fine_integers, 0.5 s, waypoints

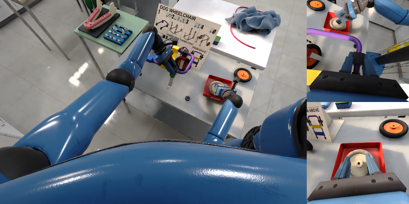R 504 -474 58, 76 -21 -62, -26 -96 0, 46. L 549 -162 198, -48 -54 -69, -82 56 14, 30. Base. Camera 91 -6 821, 41 -4 -91, -9 -100 0
50352,-47433,5784,27061,-3657,13058,4619,54923,-16204,19790,11643,-20463,3172,2984,0,0,0

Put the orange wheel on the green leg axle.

57390,-62897,7998,25911,-5354,13216,4619,54922,-16162,19886,11651,-20526,3181,0,0,-1,-1
